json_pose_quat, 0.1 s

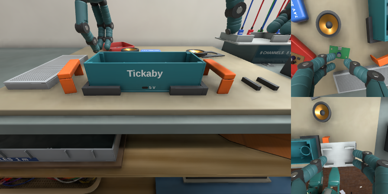R 398 -168 112, 0 0 -100, 0 -100 0, 54, tips 0 -35 145, 12 36 146, -12 36 147. L 522 119 60, 1 -1 -100, -97 26 -1, 16, tips 0 18 146, 12 -16 147, -12 -16 146. Base. Head 0 33. Camera 190 0 117, 83 0 -55, 0 -100 0
{"right": {"position": [0.398, -0.168, 0.112], "rotation": [0.002, -1.000, 0.000, -0.001], "gripper": 0.054, "thumb": [0.000, -0.035, 0.145], "index": [0.012, 0.036, 0.146], "middle": [-0.012, 0.036, 0.147]}, "left": {"position": [0.522, 0.119, 0.060], "rotation": [0.001, -0.610, 0.792, -0.004], "gripper": 0.016, "thumb": [0.000, 0.018, 0.146], "index": [0.012, -0.016, 0.147], "middle": [-0.012, -0.016, 0.146]}, "base": [0.000, 0.000, 0.000], "head": [0.001, 0.584]}

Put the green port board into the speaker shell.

{"right": {"position": [0.399, -0.168, 0.112], "gripper": 0.039, "thumb": [0.000, -0.019, 0.142], "index": [0.012, 0.026, 0.145], "middle": [-0.012, 0.022, 0.145]}, "left": {"position": [0.519, 0.119, 0.052], "rotation": [0.001, -0.579, 0.816, -0.004]}}
